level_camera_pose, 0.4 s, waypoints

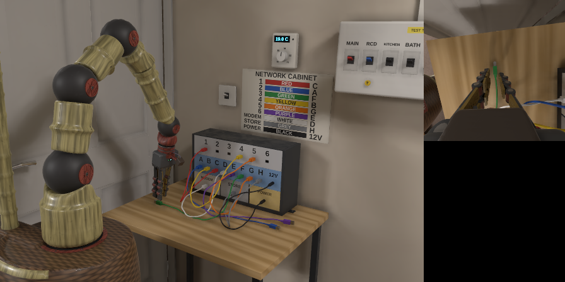R -192 623 1581, -14 98 11, 64 1 77, 22. Camera 678, 0 25 97, 100 -1 0
R452656645486598511564501577022

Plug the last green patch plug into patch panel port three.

R453664645486598512563499578022
